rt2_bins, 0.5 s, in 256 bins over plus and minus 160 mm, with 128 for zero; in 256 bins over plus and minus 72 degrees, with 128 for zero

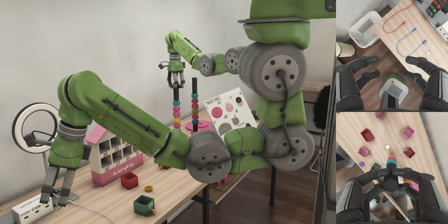R 591 -556 346, 0 0 -100, 69 -72 0, 3, tips 19 -11 131, 18 8 131, -18 8 131, -18 -8 131. L 517 399 308, 29 19 -94, 54 -84 0, 52, tips 18 34 133, 18 -33 133, -18 -34 133, -18 34 133. Base. Camera 40 833 674, 38 -88 -29, -92 -39 -4

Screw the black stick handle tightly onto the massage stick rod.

0 128 127 128 128 128 83 255 128 128 128 128 128 128 128 128 128 128 128 129 128 128 128 128 128 128 150 128 128 128 128 128 128 128 128 128 128 128 128 128 128 128
